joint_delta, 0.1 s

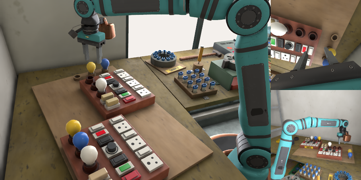R joints 32 15 83 0 82 100, 695 -396 147, 0 1 -100, 74 -68 -1, 55. Base. Camera 747 477 568, -23 -80 -56, -97 26 3

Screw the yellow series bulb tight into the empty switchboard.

R536540462497496230500 B500500500
